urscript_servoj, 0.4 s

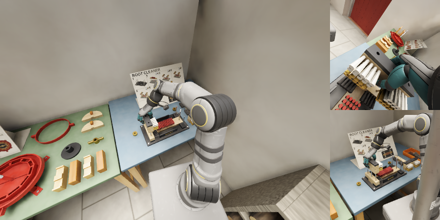R joints 20 19 33 101 30 67 -103, 418 154 147, -2 0 -100, -20 98 0, 24, tips 12 21 104, 19 57 105, 5 58 105. Torso joints 507. Base. Camera 17 140 658, 66 -16 -74, -23 -97 0
servoj([0.3543, 0.3370, 0.5679, 1.7616, 0.5163, 1.1708, -1.7950])
rq_move(179)
set_thumb([0.012, 0.021, 0.104])
set_index([0.019, 0.057, 0.105])
set_middle([0.005, 0.058, 0.105])
set_torso([0.507])
set_base([0.000, 0.000, 0.0000])

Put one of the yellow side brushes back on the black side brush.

servoj([0.3535, 0.3459, 0.5663, 1.7741, 0.5149, 1.1522, -1.8054])
rq_move(226)
set_thumb([0.015, 0.047, 0.094])
set_index([0.018, 0.042, 0.100])
set_middle([0.005, 0.046, 0.101])
